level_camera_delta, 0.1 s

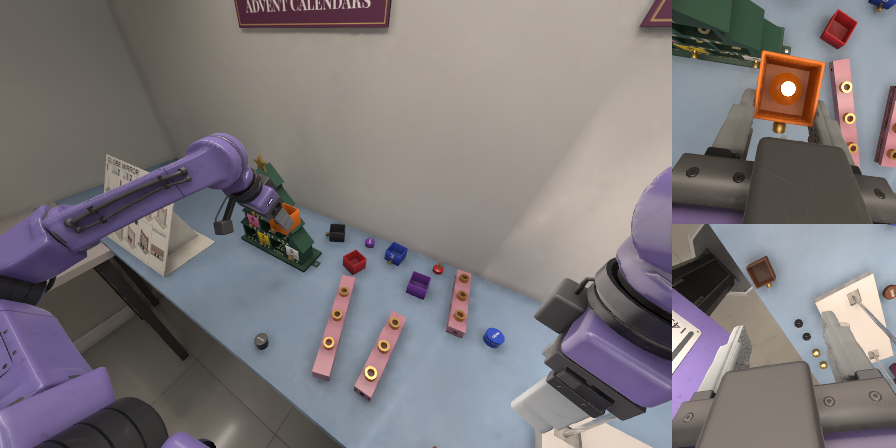R 219 285 94, 0 100 0, 79 0 62, 72. L -138 354 459, 26 88 39, 83 0 -56, 53. Base. Camera 1468, 0 63 78, 100 0 0

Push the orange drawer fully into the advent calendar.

R500499497 L500498497500500500497 B500500539
